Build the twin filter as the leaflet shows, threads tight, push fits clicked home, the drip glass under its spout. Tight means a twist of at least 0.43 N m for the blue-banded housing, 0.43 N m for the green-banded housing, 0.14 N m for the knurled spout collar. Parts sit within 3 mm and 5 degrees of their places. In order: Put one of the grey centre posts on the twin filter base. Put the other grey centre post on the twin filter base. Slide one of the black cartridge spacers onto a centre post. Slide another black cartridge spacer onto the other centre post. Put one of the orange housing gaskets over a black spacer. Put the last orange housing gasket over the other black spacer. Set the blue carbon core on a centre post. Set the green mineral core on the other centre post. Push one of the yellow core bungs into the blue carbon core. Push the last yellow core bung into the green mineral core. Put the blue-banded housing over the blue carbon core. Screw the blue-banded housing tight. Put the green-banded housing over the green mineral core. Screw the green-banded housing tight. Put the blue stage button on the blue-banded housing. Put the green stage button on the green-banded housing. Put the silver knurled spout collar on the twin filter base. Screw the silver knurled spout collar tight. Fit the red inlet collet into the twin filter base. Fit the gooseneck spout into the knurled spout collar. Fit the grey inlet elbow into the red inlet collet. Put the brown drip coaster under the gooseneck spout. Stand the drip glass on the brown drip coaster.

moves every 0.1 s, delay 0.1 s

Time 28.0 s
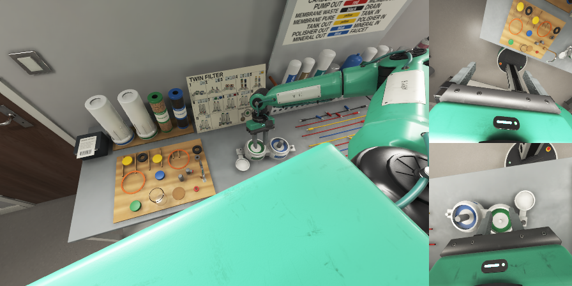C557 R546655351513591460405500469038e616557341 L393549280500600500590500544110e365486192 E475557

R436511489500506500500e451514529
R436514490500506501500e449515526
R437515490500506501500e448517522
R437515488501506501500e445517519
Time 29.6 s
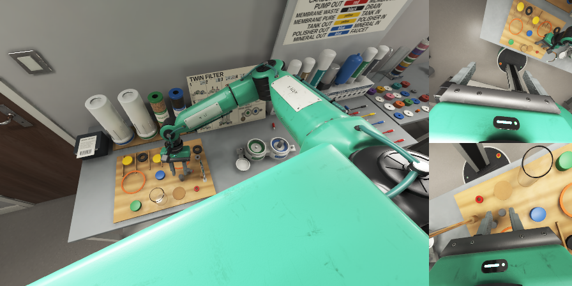C557 R459663319503591458400501494038e542575361 L393548280500600500590500544110e365486192 E475557

R501505499
hold
hold
hold
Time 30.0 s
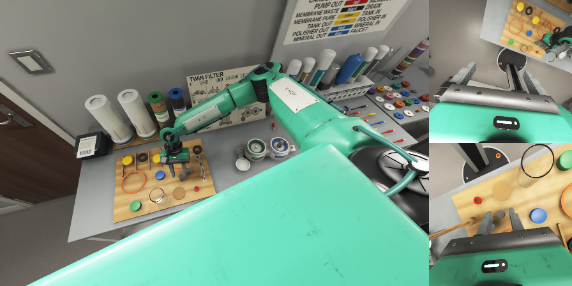C557 R459665319503591458400501494038e541576360 L393548280500600500590500544110e365486191 E475557

hold
hold
R502499500
R503499500
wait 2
R501500500
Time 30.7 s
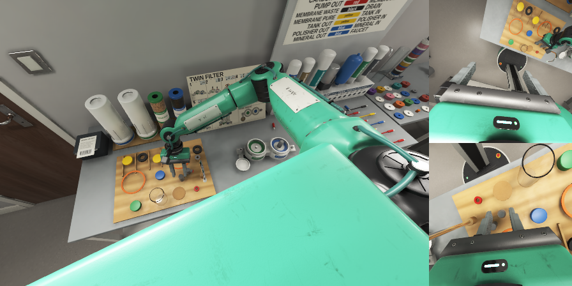C557 R459665319503591458400500494038e541576360 L393548280500600500590500544110e365486191 E475557

hold
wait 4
R501504500
R501510500
R501517500
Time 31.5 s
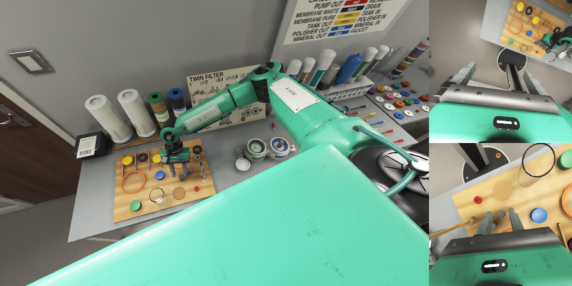C557 R459665319503591458400500494038e541576360 L393548280500600500590500544110e365486191 E475557

R501520500
R501518499
R502513500
R502506500
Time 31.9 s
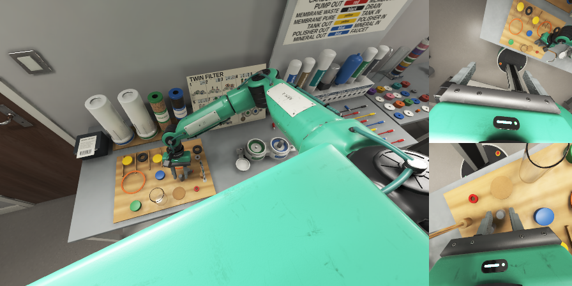C557 R459673319503591458400500494038e540581358 L393548280500600500590500544110e365486191 E475557

R501501500500500501462
hold
hold
hold
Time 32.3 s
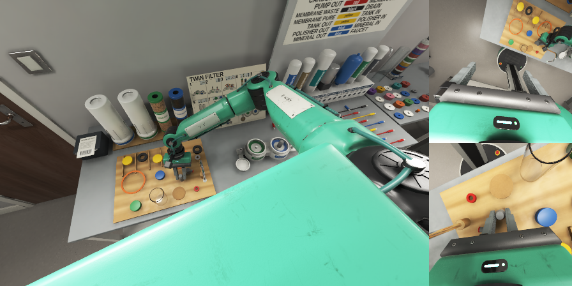C557 R459675319502591458400500494022e540582358 L393548280500600500590500544110e365486191 E475557

R502498499
R502492499e498493502
R503483501
R511472509
R524465518
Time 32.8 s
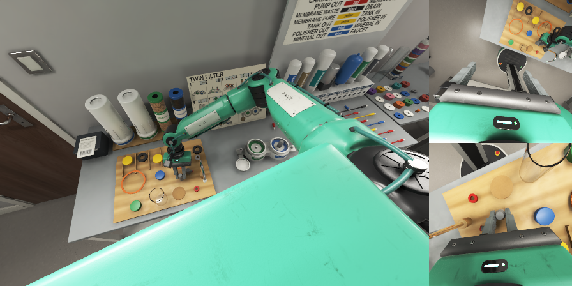C557 R459672319502591458400500494021e540579359 L393549280500600500590500544110e365486191 E475557

R538467528
R548475535
R554482538
R556487538e551482498
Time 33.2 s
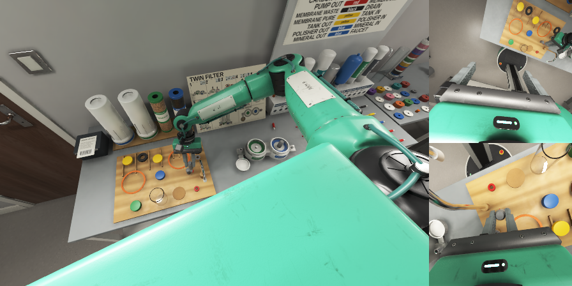C557 R470661328502591458400499494021e557570362 L393549280500600500590500544110e365486192 E475557

R558492535500500499500
R560495532
R563500527
R565503522
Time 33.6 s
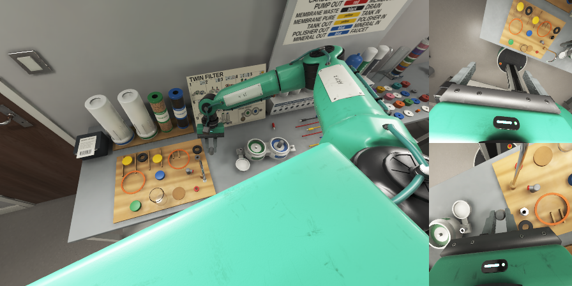C557 R494656344502591458400500494021e579564359 L393548280500600500590500544110e365486191 E475557

R567506517e546493482
R567507513e543494480
R565506512e541495478
R562505511e537494478
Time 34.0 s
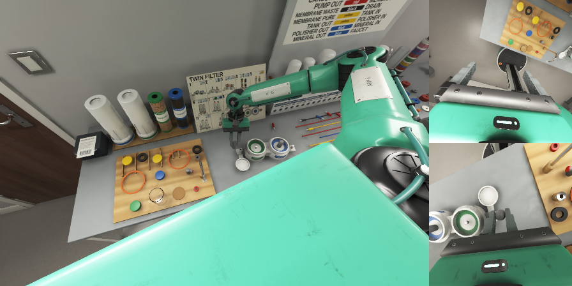C557 R524658354502591458400500494021e600561351 L393548280500600500590500544110e365486191 E475557

R551502510
R537500508
R524500505
R516501503
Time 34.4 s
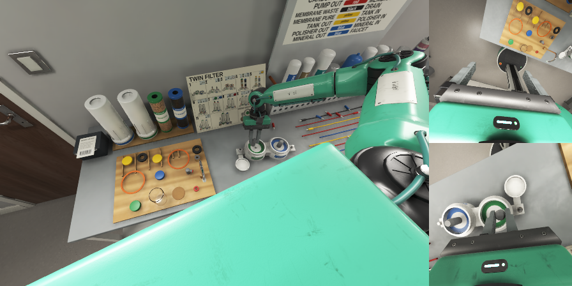C557 R545660359502591458400500494021e613559343 L393548280500600500590500544110e364486192 E475557

R508504501
R503506500
R500505499
R500503499
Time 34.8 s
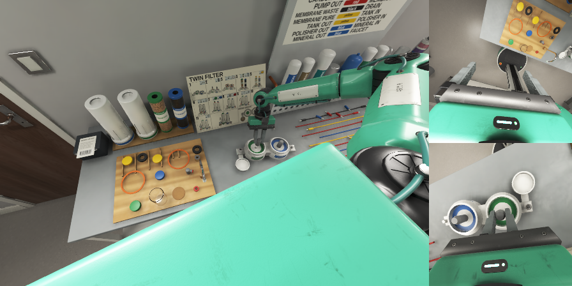C557 R550661360503591458400500494021e615560342 L393548280500600500590500544110e365486192 E475557

hold
hold
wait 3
R499499498
hold
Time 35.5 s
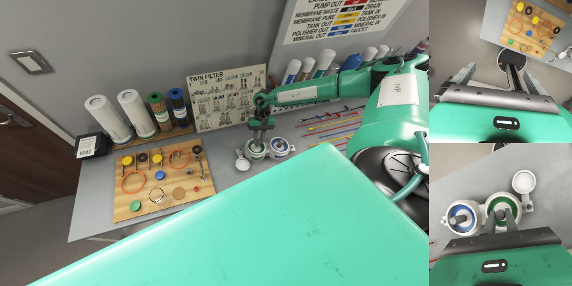C557 R550663360503591458400500494021e615560342 L393548280500600500590500544110e365486192 E475557

hold
hold
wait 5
R499502498
R498505496
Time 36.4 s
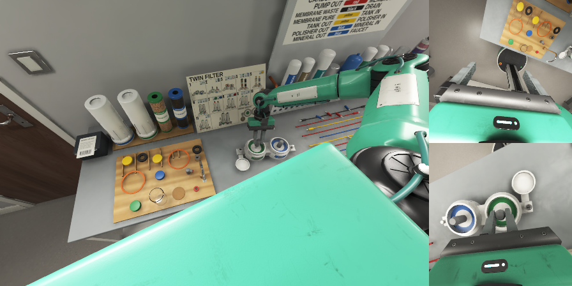C557 R550663360503591458400500494021e615560342 L393548280500600500590500544110e365486192 E475557

R498506496
R499505498
R500505500
R500506499
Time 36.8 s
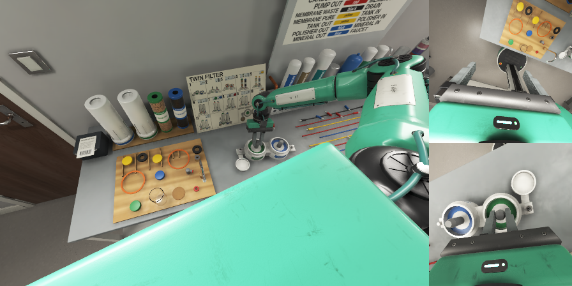C557 R549665359503591458400500494021e614561342 L393548280500600500590500544110e365486192 E475557

R500508499
R500511498
R500511498500500501500
R500511498
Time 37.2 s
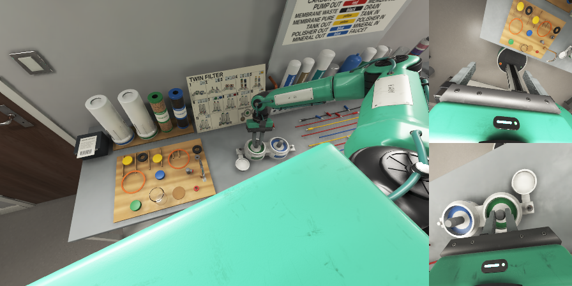C557 R549666361504591458400501494021e613562344 L393549281500600500590500544110e365486193 E475557

hold
hold
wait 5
R500505498
R500499498
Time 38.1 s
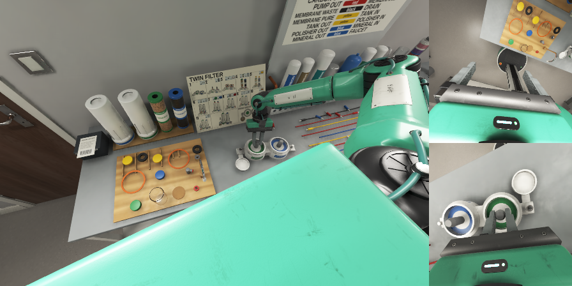C557 R549666361504590457400502494021e613562345 L392549281500600500590500544110e365486193 E475557

R500498499
hold
R499501499
R499505499
